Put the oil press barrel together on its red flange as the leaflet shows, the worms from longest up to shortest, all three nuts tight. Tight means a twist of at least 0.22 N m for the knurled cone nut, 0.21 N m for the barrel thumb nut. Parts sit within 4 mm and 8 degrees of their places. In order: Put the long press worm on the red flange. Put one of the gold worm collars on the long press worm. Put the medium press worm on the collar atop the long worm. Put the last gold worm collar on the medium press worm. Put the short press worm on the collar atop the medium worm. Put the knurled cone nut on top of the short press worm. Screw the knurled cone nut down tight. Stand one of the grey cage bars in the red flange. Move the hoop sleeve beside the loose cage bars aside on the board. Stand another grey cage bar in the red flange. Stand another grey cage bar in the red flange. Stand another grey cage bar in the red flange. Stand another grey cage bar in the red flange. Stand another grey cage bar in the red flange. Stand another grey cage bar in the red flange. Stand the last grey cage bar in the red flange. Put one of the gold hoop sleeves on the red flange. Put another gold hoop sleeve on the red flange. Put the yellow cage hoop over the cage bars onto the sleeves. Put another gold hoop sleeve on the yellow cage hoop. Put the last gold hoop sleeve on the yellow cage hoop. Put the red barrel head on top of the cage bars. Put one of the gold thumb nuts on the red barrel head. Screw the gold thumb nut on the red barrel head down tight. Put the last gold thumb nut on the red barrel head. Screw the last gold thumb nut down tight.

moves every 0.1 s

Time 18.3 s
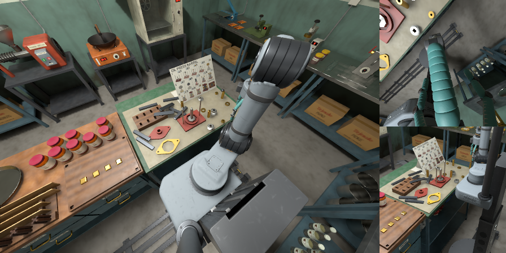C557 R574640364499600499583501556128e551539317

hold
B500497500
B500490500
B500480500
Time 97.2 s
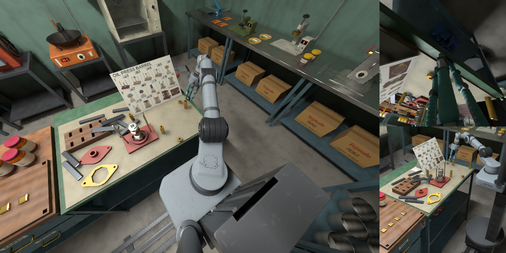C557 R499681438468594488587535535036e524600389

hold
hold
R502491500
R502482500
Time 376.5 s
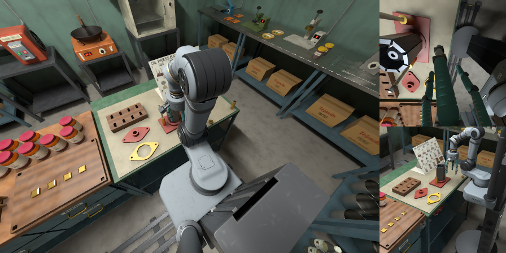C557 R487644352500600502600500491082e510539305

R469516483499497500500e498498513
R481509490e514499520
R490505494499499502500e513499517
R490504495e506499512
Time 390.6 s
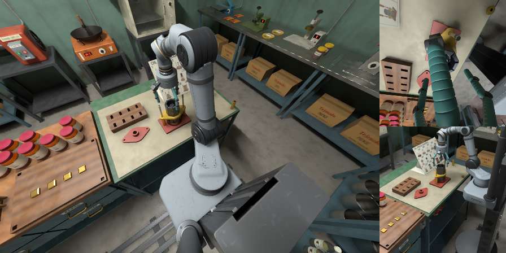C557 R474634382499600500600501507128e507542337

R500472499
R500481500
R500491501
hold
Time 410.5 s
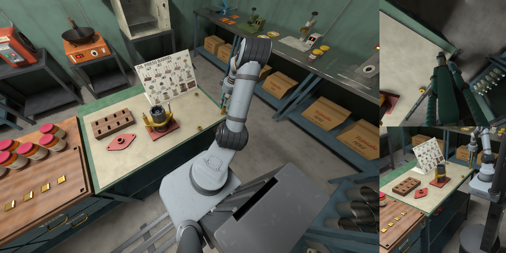C557 R562663400500600500594500533042e553552353

R499516498
R499512500
R499508500
R500503500
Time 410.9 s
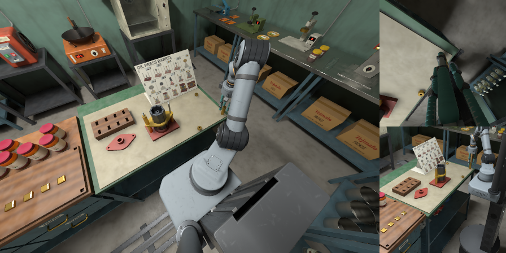C557 R562668400500600500594500533042e553554356

hold
R500500500500500500472
hold
hold
hold
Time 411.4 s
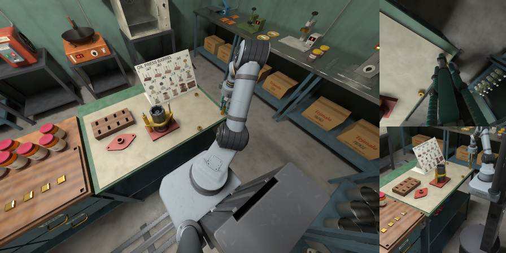C557 R562668400500600500594500533029e553555356

hold
hold
hold
hold
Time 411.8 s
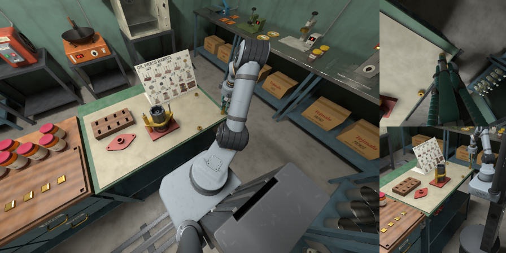C557 R562668400500600500594500533022e553555356

hold
hold
R498491500500501500500
R493482499500502500500
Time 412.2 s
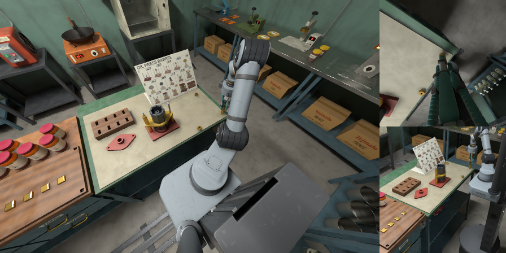C557 R561665400500600500595500532022e553554355

R479476496500504500500
R465473492500506500500
R455470491500507500500
R451468490499508500500
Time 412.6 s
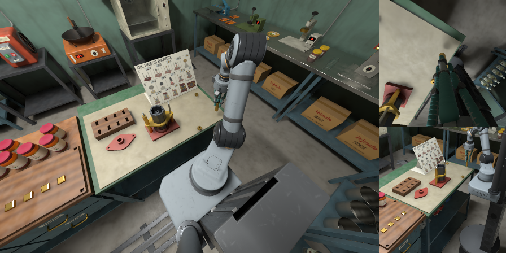C557 R545653396500600501597500523022e544547347

R450468490499509500500
R449468490499509501500
R448468490499509501500
R449467490499508501500
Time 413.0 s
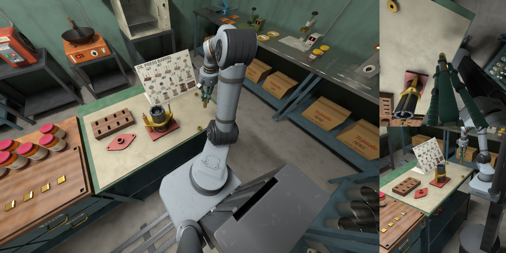C557 R523639392500600500600500510022e533542339

R449467490499508500500
R449468490499509500500
R449468491500509501500
R449468491500509501500e482499495
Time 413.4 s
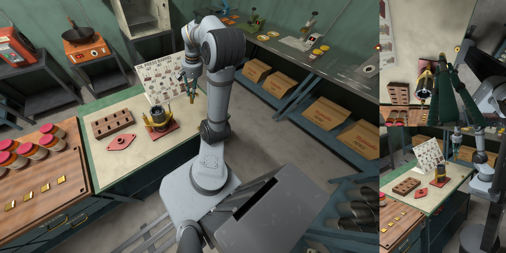C557 R502625387500600500600500497022e523540333

R450468490500509501500
R451469490499509501500
R454472491499509500500
R460478493500508500500
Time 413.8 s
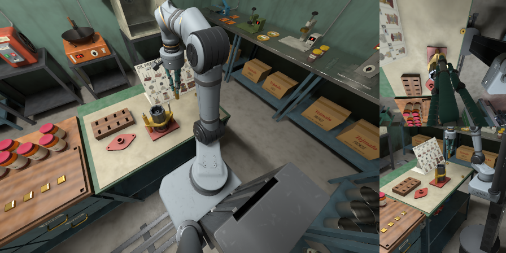C557 R481612383500600499599500483022e513540333

R472488495
R484495497
R493499499
R497500500
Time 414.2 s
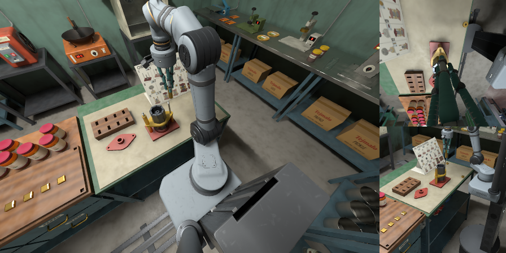C557 R475610382500600499598500481022e508541333

hold
hold
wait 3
R500500500499501501500
R500502500498501503500
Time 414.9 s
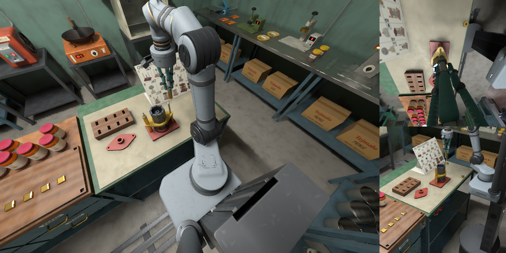C557 R474610382499600499598501481022e508541334

R500504500497500505500
R501505500497500506500
R501505499497500506500
R501505499497500505500
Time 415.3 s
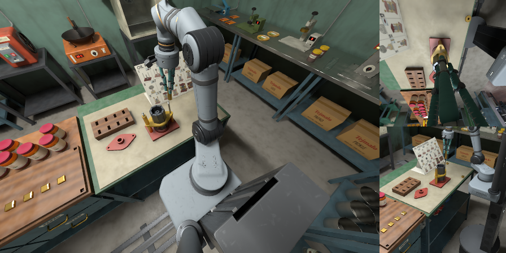C557 R474613381491599494598508480022e511541335

R500504500497501505500
R500504500496501505500
R501505499497500505500
R500504499498500505500
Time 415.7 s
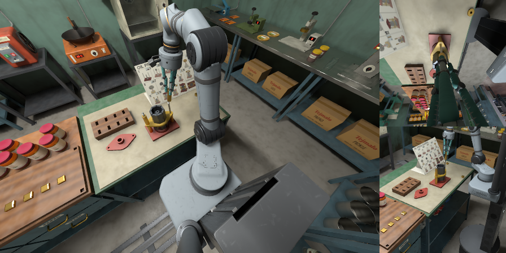C557 R474615381484598489597514479022e514541337

R498502498
R497502497
R495502496500500499500
R495502496500500498500
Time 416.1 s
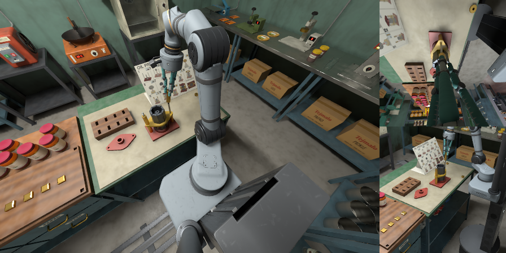C557 R473616380481598488596516479022e514541336

R495501497502500496500
R496501496503500495500
R496501497504500494500
R497502498504500494500
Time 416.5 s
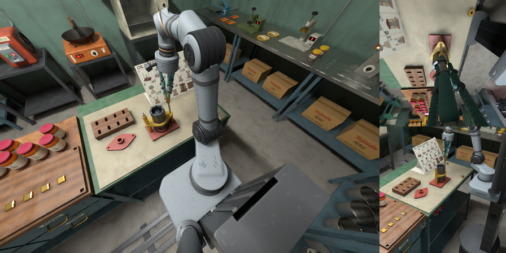C557 R472617379490599494597509479022e511541334

R499503499504499494500
R501504500504500495500
R501505501503500496500
R502505501
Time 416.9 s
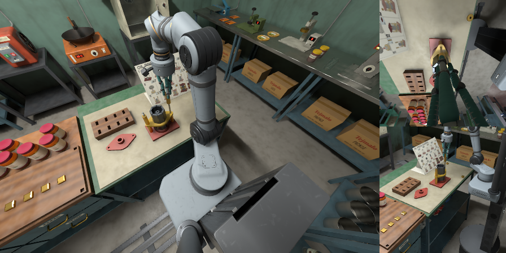C557 R471618379496600499598504480022e509540332

R502505501
R501504500501500498500
R499503499
R498503498502500498500
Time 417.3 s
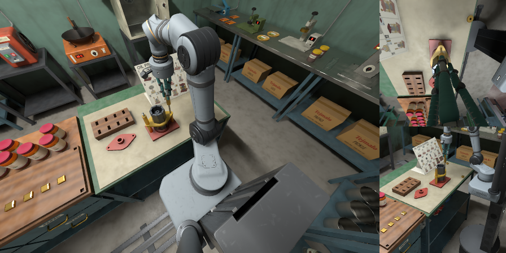C557 R471621379499600500598501480022e508540332

R498502499501500499500
hold
hold
hold
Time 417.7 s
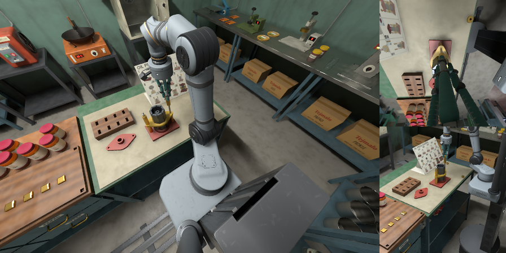C557 R470621378500600501598500480022e507540331

R500507499
R500517499
R500527500500500499500
R500531500
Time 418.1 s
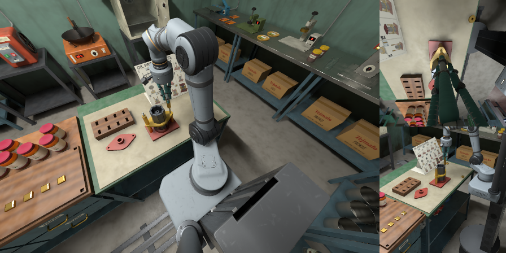C557 R470628378500600501598500480022e506541332

R500529500
R500523500
R500515499
R499509499
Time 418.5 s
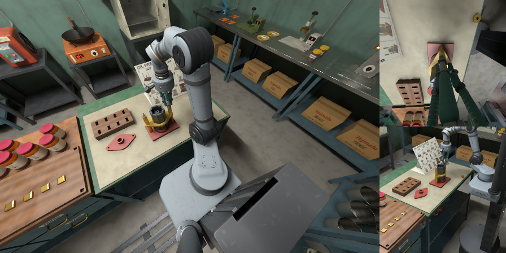C557 R470639378501600501598500480022e504542335

R499506500
R499505500
R500503500
hold
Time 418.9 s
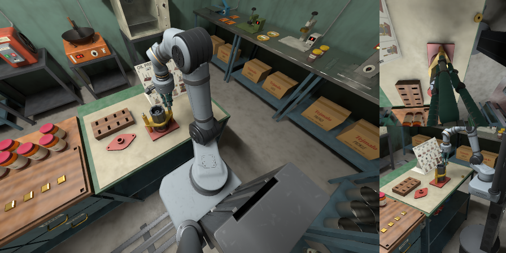C557 R470641378500600501598500480022e503542336

hold
R500501500500500500515
R500500500500500500511
R500499500
R500497500
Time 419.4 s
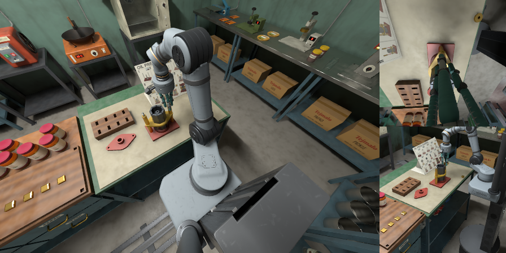C557 R470641378500600501598500480031e504542335

R501491500
R501483499
R500471499
R498462500
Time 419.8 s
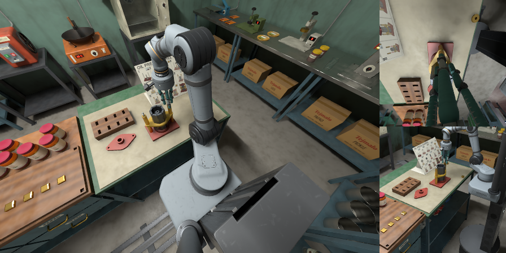C557 R471633378500600501598500480033e505541333

R492458502
R482462505500500499505
R465485509
R451511512499500499508
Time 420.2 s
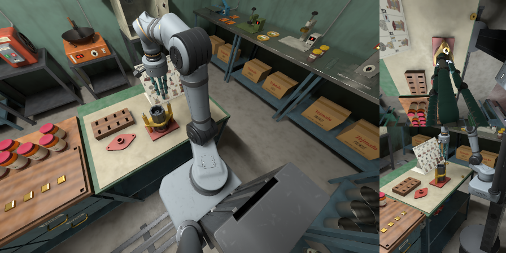C557 R462619380500600502598500480037e500541334

R446525513
R447528511500500500503
R448529502501500501500
R449530493501500501504
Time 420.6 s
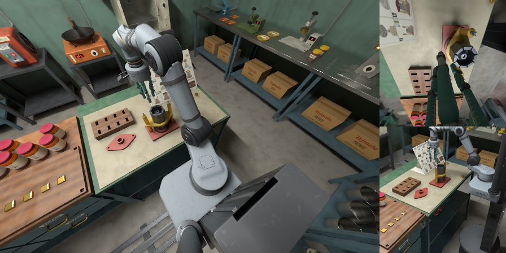C557 R440631383502600500598498480044e481549342

R452530481
R456530471501500502504e475510493
R461528463
R466527459500500501503
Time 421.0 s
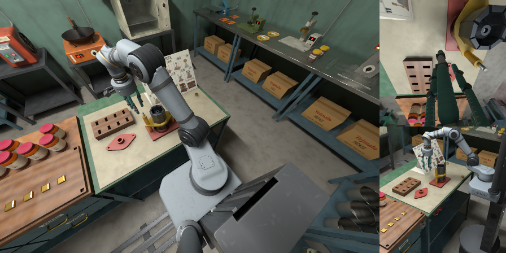C557 R421643372501600501598499480052e468554340

R465528457
R465528458500500501503
R467527458
R468526459
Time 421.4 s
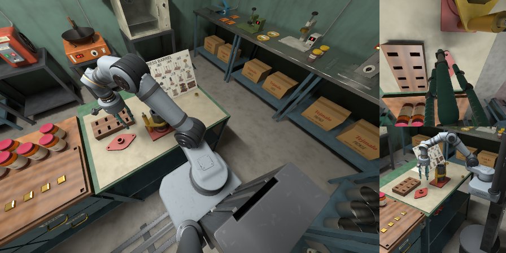C557 R407655354501600501598499480058e457558332

R471526464
R476524471
R485520482
R493514491499499501503
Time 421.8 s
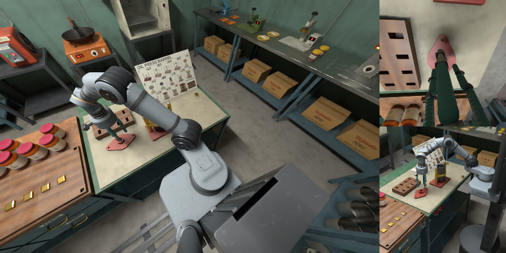C557 R397666341502600501598499480058e447564326

R497508497
R499503499500500501500
hold
hold
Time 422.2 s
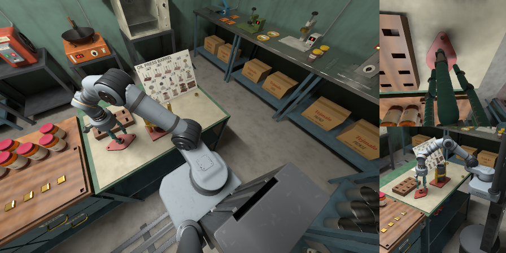C557 R397668340501600501598500480061e446564326

hold
hold
R496504498
R493509496499500501500
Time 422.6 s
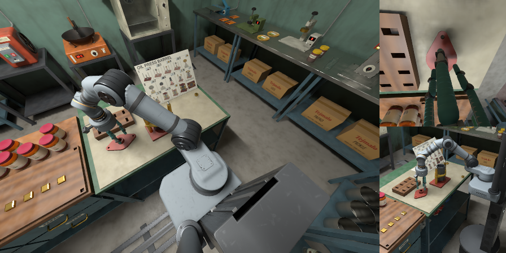C557 R395669339500600500598500480061e445565326

R492515496
R494516498
R497515498500499500500
R498511499
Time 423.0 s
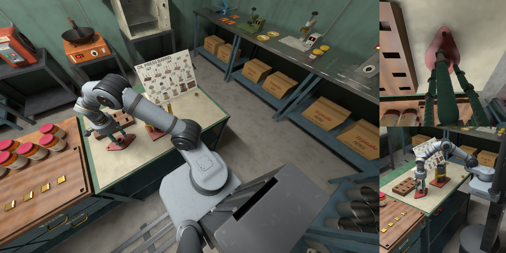C557 R394675338500600500598500481061e442569326

R500508499
R500505500
hold
R500501500
R500500500500500500469
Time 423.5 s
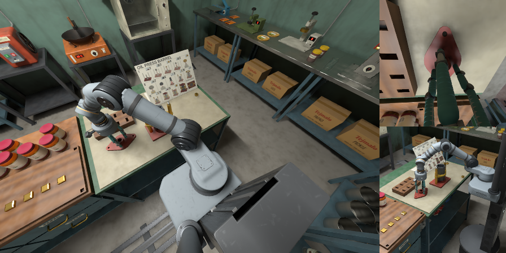C557 R393677338500600500598500481061e441570326

hold
R500500500
hold
hold
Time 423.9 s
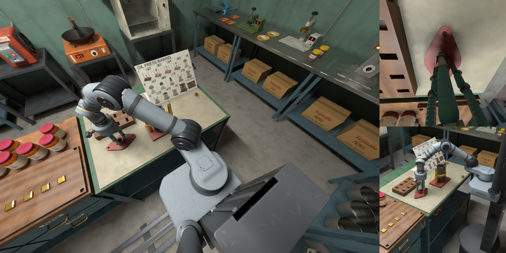C557 R393677338500600500598500481040e441570326

hold
hold
hold
hold
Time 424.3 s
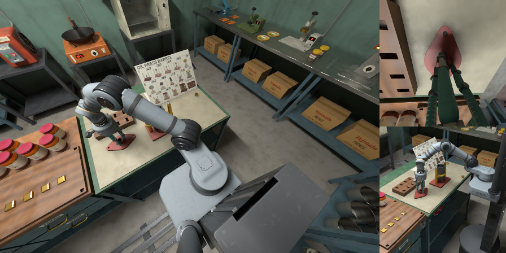C557 R393677338500600500598500481039e441570326

hold
R503493499500501500500
R507485498
R514477495500501500500
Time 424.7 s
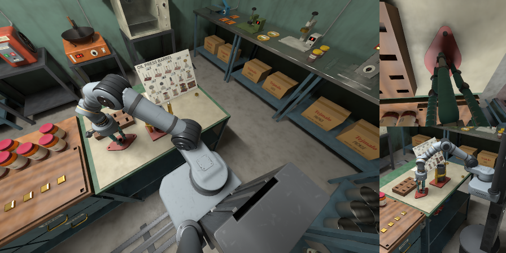C557 R395676338500600500598500480039e443568326

R522472492
R531466488
R536463487
R539464486
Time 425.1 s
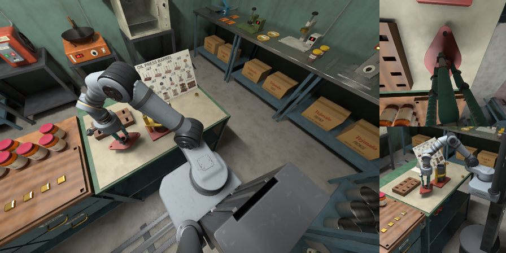C557 R407664333499600500598501480039e456556323

R540466486499500499500
R539466486
R539466486
R540466487
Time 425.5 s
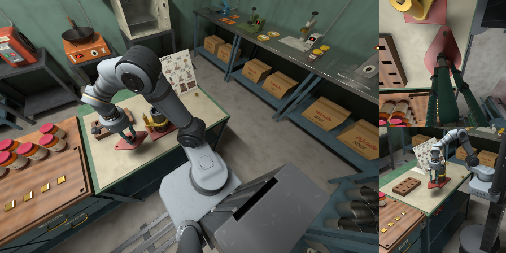C557 R422652329500600500598500480039e475545320

R540465489
R538463497
R536462507
R532463518
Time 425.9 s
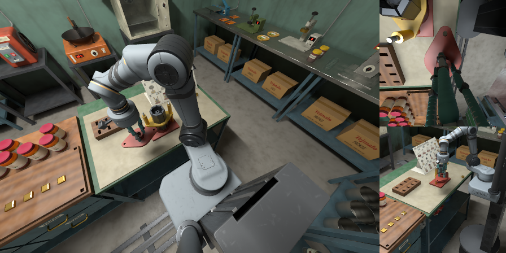C557 R441636327500600499598500480039e495539318

R527464526
R522465533
R519467536
R518474536
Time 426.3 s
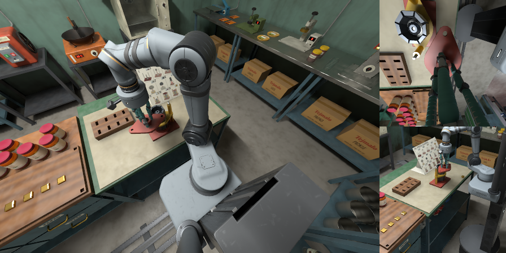C557 R451622340500600498598499480039e505539319

R516481531
R510493521
R505502511
R501503504
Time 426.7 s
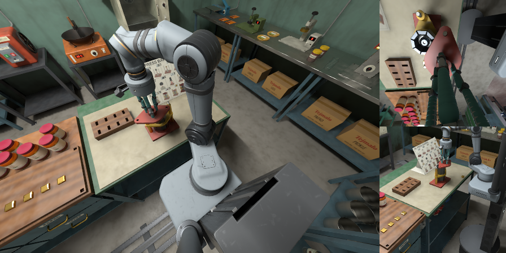C557 R455620349500600499598500480039e507539321

R500498501
R500496500
hold
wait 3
R500497507
